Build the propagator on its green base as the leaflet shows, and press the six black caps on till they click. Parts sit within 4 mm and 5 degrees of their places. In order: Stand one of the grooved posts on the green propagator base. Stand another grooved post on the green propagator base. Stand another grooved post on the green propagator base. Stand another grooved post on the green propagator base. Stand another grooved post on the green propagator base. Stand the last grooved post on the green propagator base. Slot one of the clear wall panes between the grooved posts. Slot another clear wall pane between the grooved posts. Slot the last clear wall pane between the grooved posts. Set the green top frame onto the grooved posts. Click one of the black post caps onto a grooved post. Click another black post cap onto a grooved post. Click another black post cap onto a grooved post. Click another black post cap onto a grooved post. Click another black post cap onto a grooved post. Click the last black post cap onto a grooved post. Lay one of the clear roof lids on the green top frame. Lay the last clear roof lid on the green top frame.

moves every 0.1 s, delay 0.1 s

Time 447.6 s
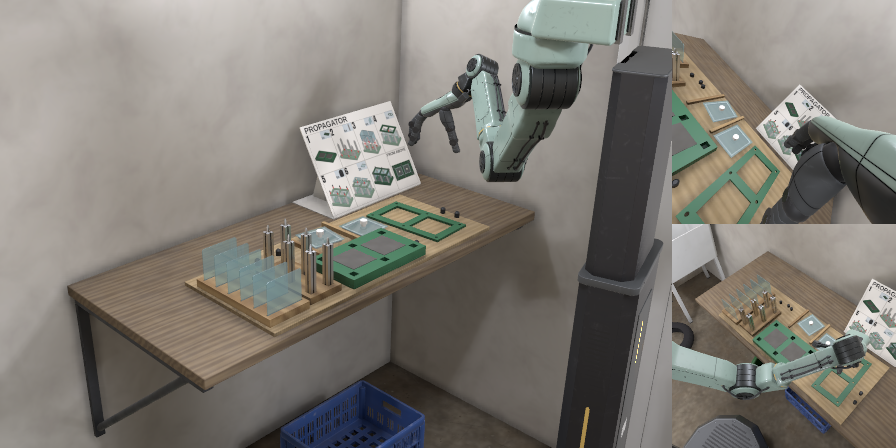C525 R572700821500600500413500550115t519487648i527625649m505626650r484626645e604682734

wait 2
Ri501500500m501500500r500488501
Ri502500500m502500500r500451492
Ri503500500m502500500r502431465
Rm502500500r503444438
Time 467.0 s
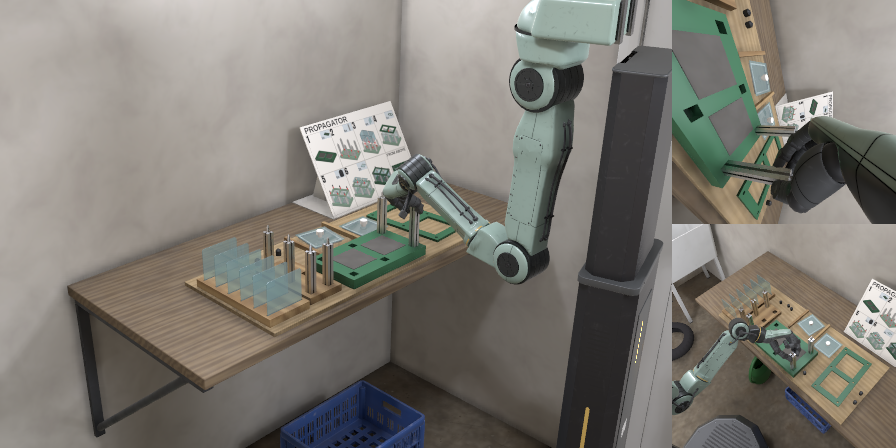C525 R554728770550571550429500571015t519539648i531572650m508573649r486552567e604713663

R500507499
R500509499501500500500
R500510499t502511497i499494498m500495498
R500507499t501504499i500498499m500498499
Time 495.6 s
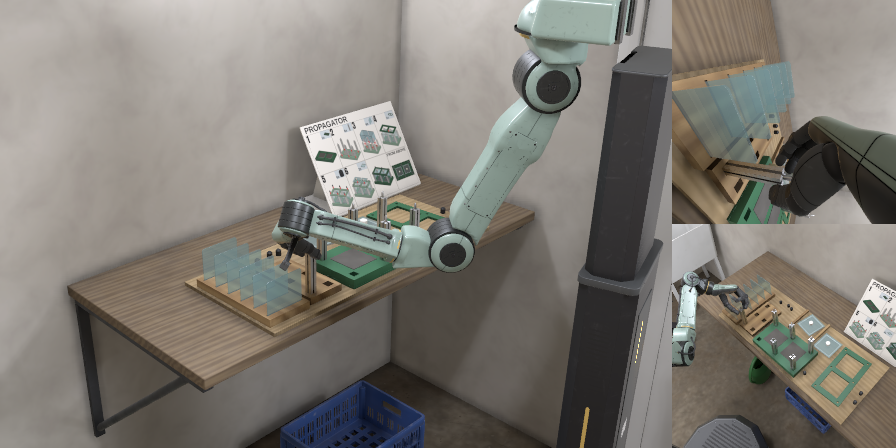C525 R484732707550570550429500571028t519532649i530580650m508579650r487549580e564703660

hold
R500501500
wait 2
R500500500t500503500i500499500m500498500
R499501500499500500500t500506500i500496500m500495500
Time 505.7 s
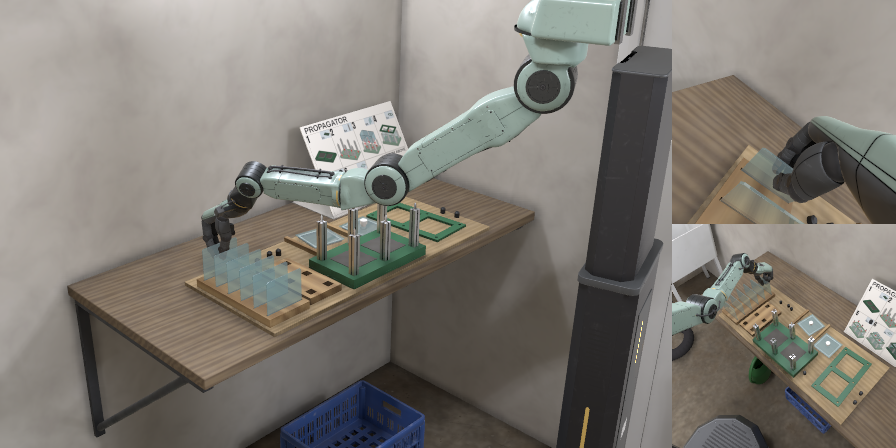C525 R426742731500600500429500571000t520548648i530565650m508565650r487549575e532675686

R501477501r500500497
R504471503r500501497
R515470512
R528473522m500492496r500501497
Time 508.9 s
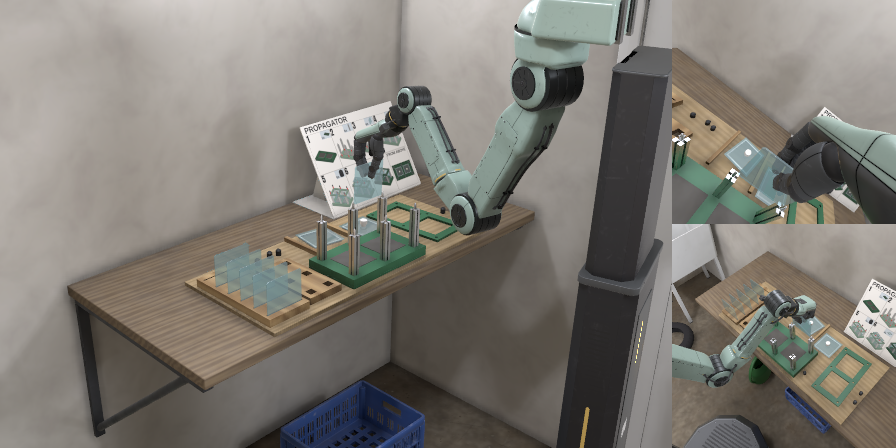C525 R523706781497600503429496570000t519547649i531564650m508564650r487551568e584701702

R498504499
R499505500
R500507500
R501509500
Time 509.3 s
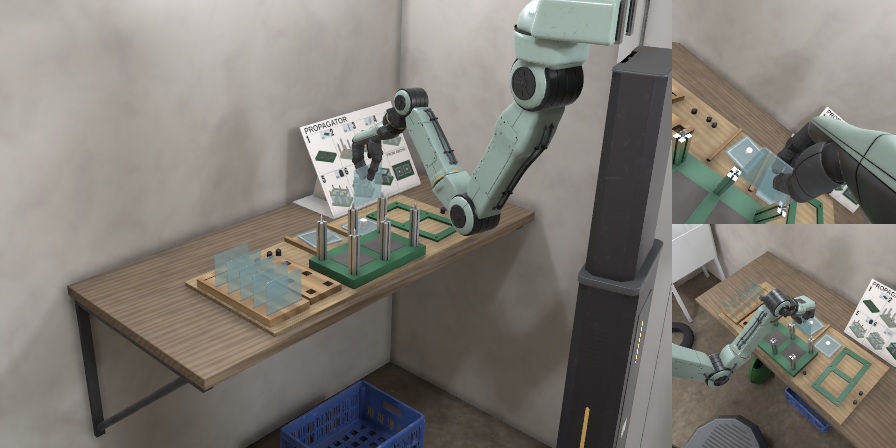C525 R523708781499600504428497570000t519547649i531564650m508564650r487551568e583702701

R500507500
R500504500
hold
hold
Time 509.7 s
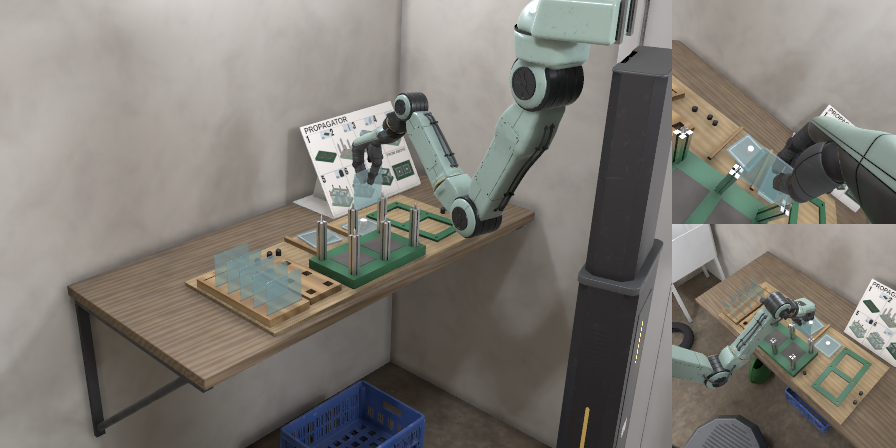C525 R523711781499600504428497570000t519547649i531564650m508564650r487551568e584702700

hold
R500504500
R500510500
R500516500
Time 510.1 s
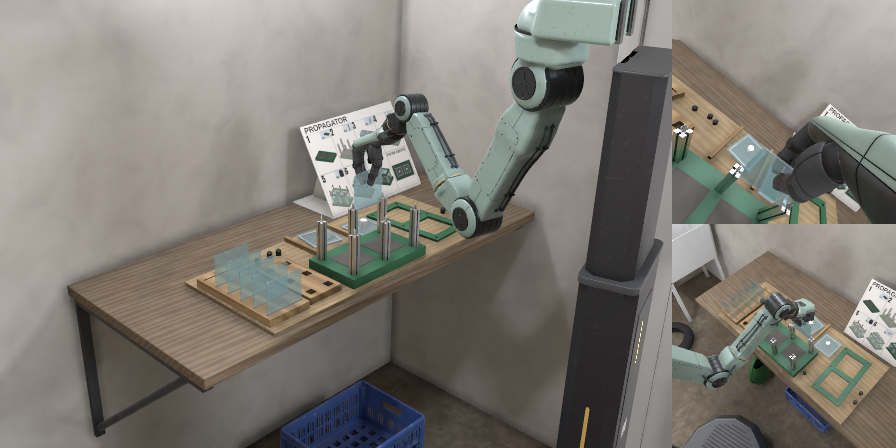C525 R523713781499600504428497570000t519547649i531564650m508564650r487551568e585703699

R500520500
R500524499
R500527499
R500527500
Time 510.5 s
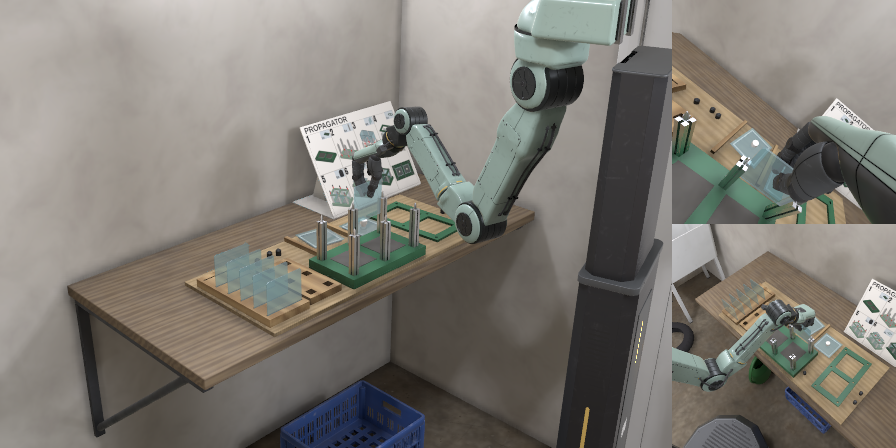C525 R523723781499600504428497570000t519547649i531564650m508564650r487551568e587705695

R500526500
R500522500
R501520499
R500515500i498494498r500501500
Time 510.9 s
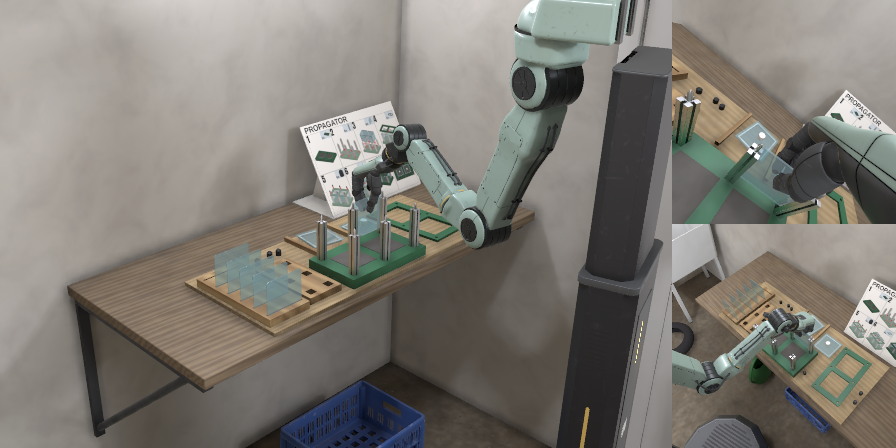C525 R523732781499600503428497570000t519547649i531564650m508564650r487551568e588706692

R500510500t501512496i499495499m499494497
R500506500t500504499i500498499m500498499
Rt500499500i500500499m500501500r500499500
R500503499i500501500
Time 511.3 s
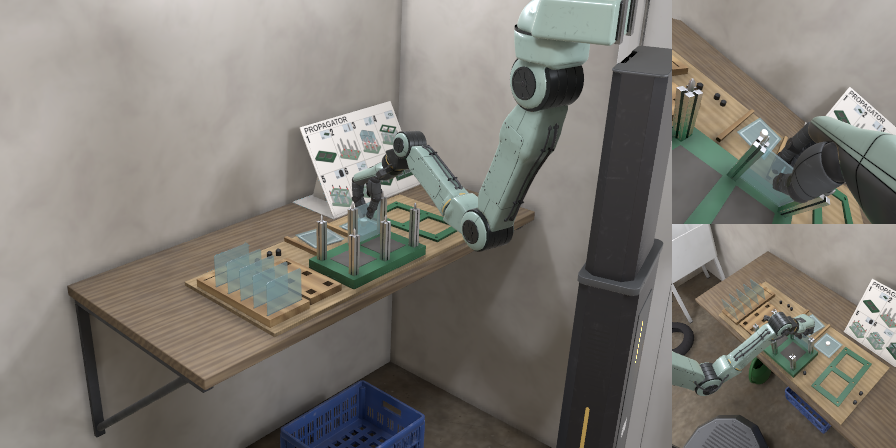C525 R523736781499600504428497570000t519547649i531565650m508565650r487552568e589707691

Rt500499500i500501500m500501500
Ri500501500m500501500
Rt500497500i500503500m500503500
Rt500493500i500506500m500507500r500499503
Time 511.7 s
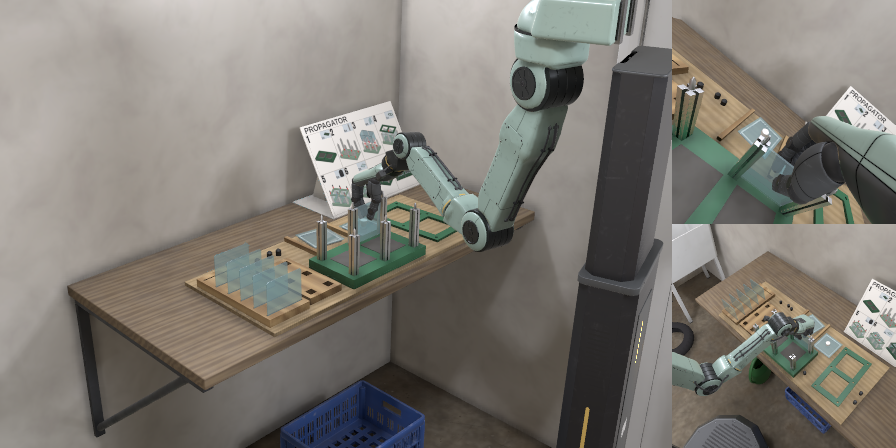C525 R523737781499600504428497570003t519544649i531567650m508567650r487551568e589707691

Ri500506500r500499506
Rt500497500r500499506
R500499500r500499507
R500494500r500499506
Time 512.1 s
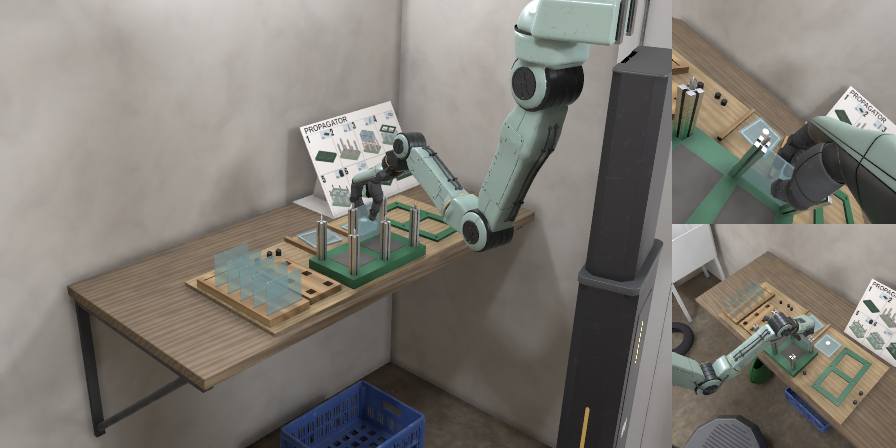C525 R523737781499600504428497570015t519539649i531573650m508573650r487549575e589707691

R500487500
R500478500r500500502
R499470499
R492464495
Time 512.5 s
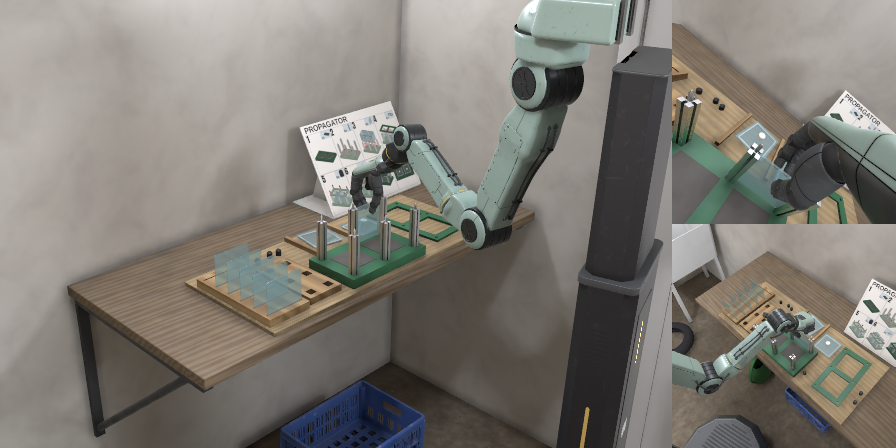C525 R523728781499600504428496570015t519539649i531573650m508573650r487548579e588706693

R483463489
R470475481
R460490474499500499500
R456498470
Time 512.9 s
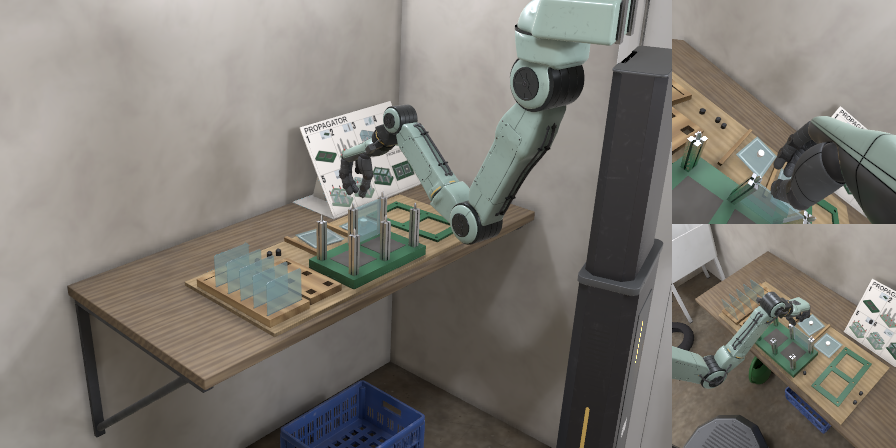C525 R511717773500600503428497570015t519539649i531573650m508573650r487548579e581704694

R456501471
R456503471499500501500
R456503471
R456503470
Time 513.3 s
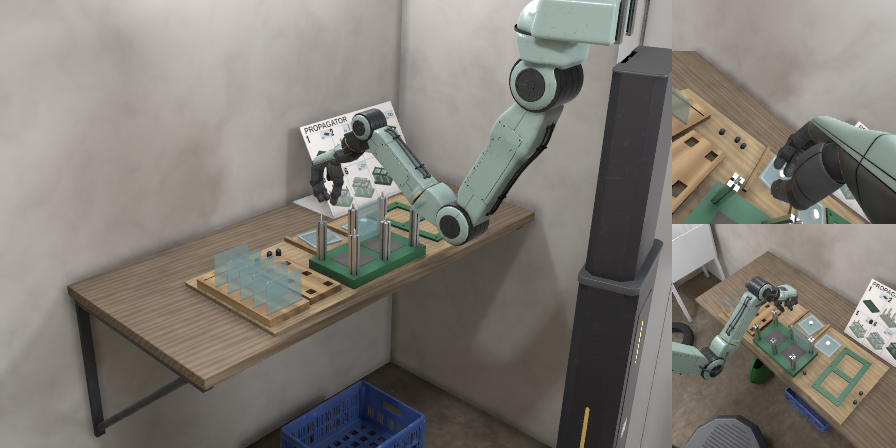C525 R491718760500600502429498570015t519539649i531573650m508573650r487548579e573702691

R456503470500500500500
R456504471499500500500
R456503471
R456503470
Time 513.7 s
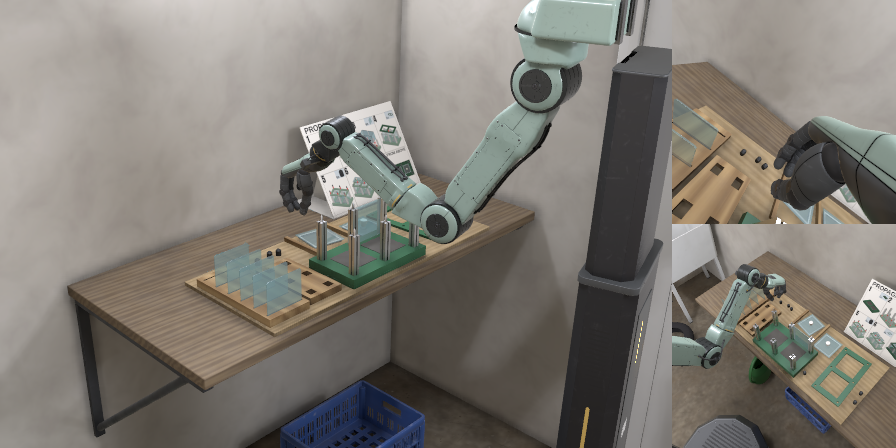C525 R471719747500600501429499570015t519539649i531573650m508573650r487548579e563699688

R456502471
R456502471
R457503470499500500500
R457505470
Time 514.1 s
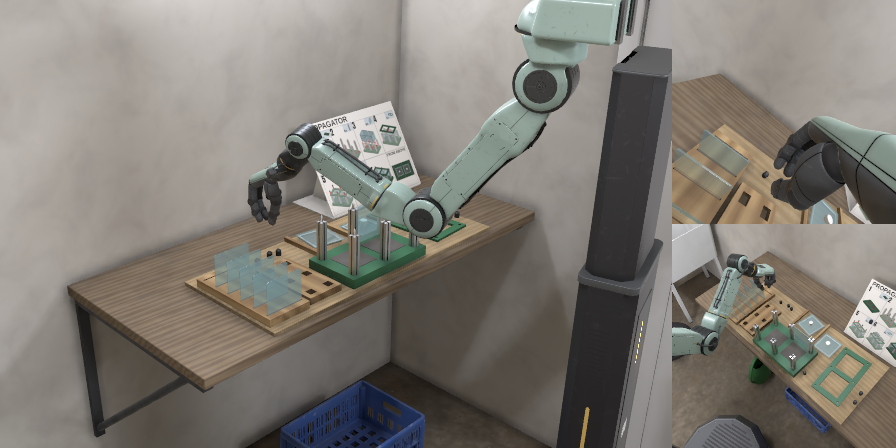C525 R452721733501600501429500570015t519539649i531573650m508573650r487548579e551693684

R458508472
R464516476
R473525482
R485531490
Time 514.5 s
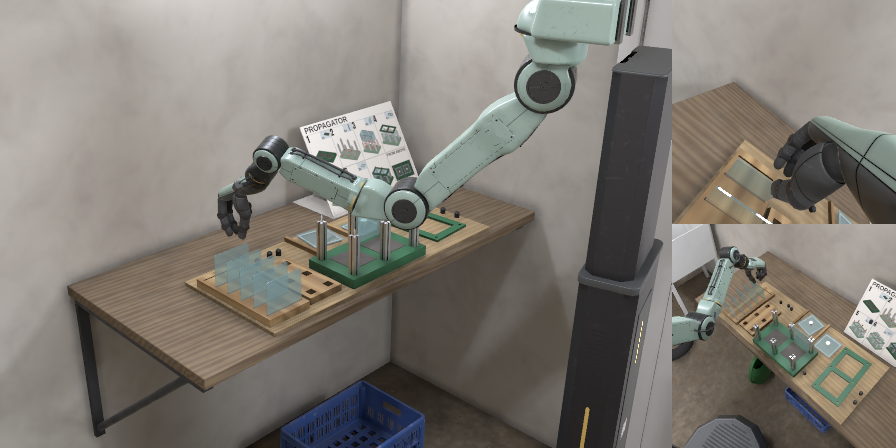C525 R436728723501600500429501570015t519539649i531573650m508573650r487548579e541686680

R495531498
R500528501
R501522501
R501516500
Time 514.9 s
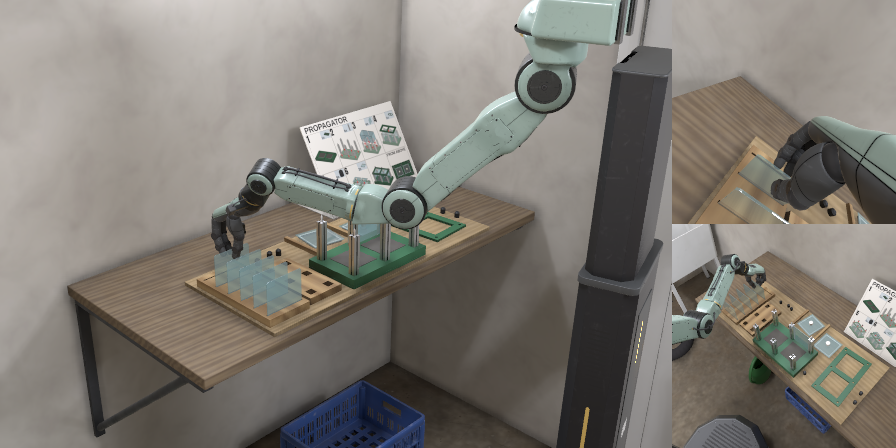C525 R434739722501600500429500570015t519539649i531573650m508573650r487548579e541686680

R501510500
R501505500
hold
hold
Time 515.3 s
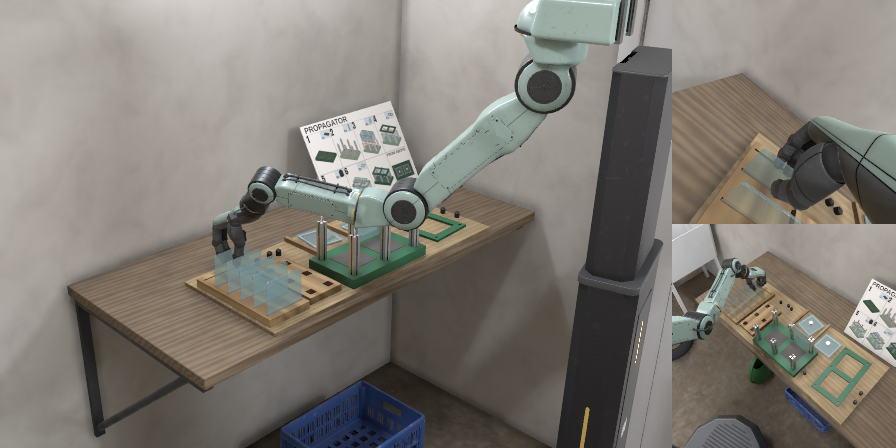C525 R434743722500600501429500570015t519539649i531573650m508573650r487548579e542687680

hold
R500501501499501501500t500503499i500499500m500497499
Rt500506499i500495500m500494499
R501501501t500505500
Rt500504500i500495500m500495500
